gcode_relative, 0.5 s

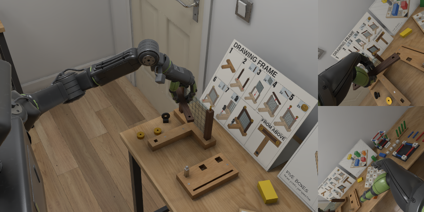R 470 -267 349, 46 81 -37, 78 -57 -26, 96, tips 15 -12 123, 21 106 124, 4 106 125, -13 107 122, -28 104 102. L 582 337 213, 3 -1 -100, -98 17 -3, 17, tips 15 -29 124, 23 -62 125, 6 -61 125, -10 -43 56, -22 -42 51. Base. Camera 199 -535 1052, 24 70 -68, 94 -33 -1

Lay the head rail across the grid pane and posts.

T1 G91 G1 X0.3 Y0.1 Z0.0
T2 G91 G1 X63.6 Y37.5 Z1.8 A-0.1 B-0.4 C15.5 S2.8
